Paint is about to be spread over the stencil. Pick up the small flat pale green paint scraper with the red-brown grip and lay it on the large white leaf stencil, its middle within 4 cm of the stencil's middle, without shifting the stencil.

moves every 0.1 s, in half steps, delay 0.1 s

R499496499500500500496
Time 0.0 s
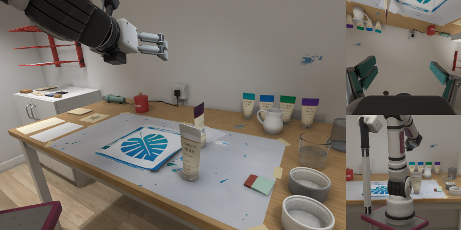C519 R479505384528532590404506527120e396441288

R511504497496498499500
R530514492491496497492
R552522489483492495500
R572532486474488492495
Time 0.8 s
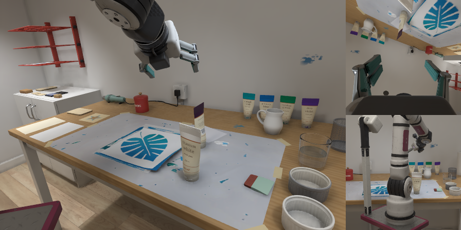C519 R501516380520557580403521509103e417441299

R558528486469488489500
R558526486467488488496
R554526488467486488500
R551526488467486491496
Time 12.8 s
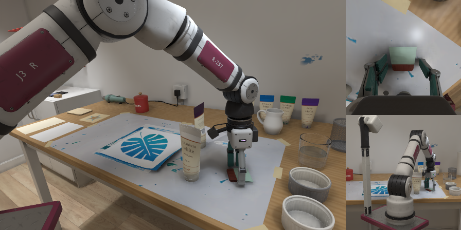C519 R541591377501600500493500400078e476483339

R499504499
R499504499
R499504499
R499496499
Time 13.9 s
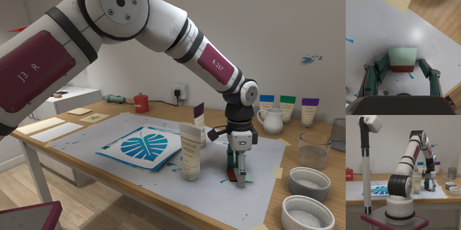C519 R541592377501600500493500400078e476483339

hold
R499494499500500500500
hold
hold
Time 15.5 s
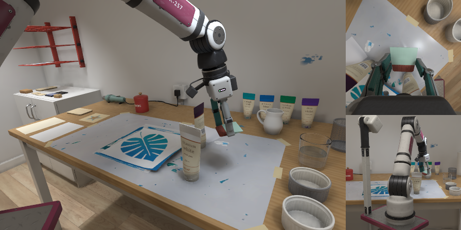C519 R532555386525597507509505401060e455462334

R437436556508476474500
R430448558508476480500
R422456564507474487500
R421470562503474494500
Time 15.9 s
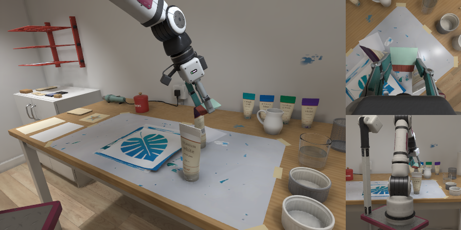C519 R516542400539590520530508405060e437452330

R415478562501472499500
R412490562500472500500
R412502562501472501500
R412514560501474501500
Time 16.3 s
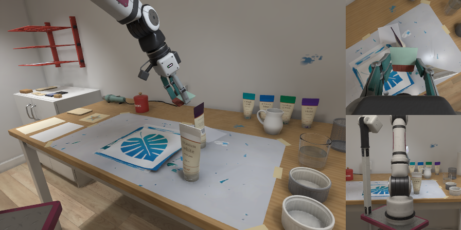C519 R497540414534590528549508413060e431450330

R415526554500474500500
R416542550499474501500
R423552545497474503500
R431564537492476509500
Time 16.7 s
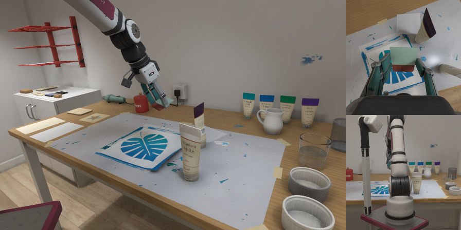C519 R482548424529590532563507423060e430451333

R441574529483480514500
R455578521476484519500
R464578515472484520500
R472580509473486519500
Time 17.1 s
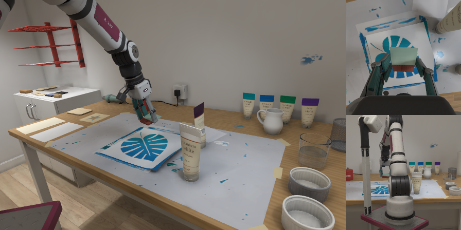C519 R469567431512597519574504433060e437461348

R477586506472488517500
R484580502478494515500
R492566500486498509500
R496546499
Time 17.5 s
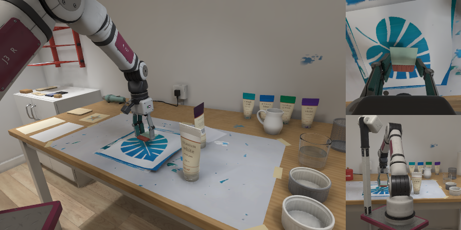C519 R466585432501600503577501437060e443474360

R499532499499500501500
R497518497
R499510499
hold
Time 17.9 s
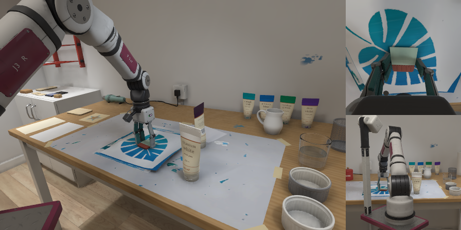C519 R465590432500600502577501437060e445477362

hold
hold
R499496499499500499500
R499496499499500499510
hold
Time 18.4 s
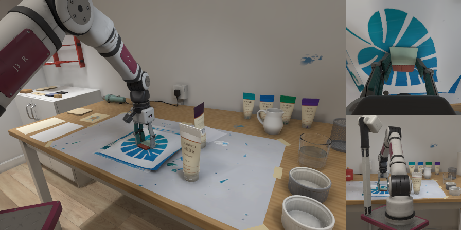C519 R465591432501600501578500437060e444478362

hold
hold
R499492499
R497470497
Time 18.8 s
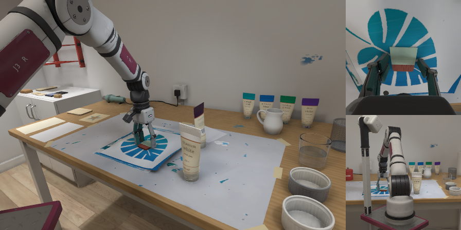C519 R465591432501600501577500437071e444477362

R499444496500500500520
R499416496
R497402497
R497412497
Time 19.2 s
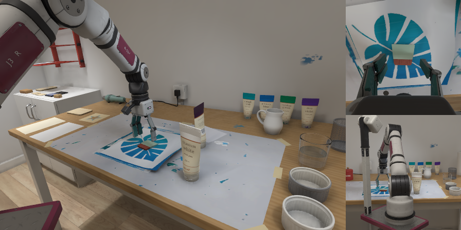C519 R465577432501600501577500437091e442470357

R499440496
R499468499
R499488499
hold
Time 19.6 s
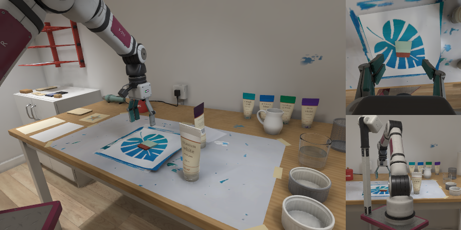C519 R465567432501600501578500437091e441468354

hold
hold
hold
hold
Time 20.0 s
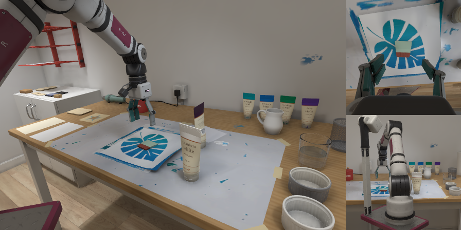C519 R465567432501600501577500437091e441468355

hold
hold
hold
hold
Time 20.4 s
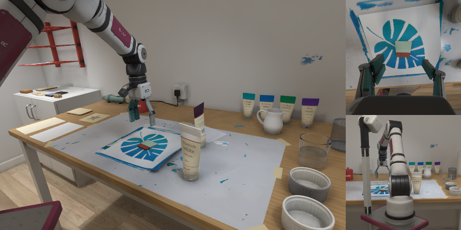C519 R465567432501600501577500437091e441468355

done
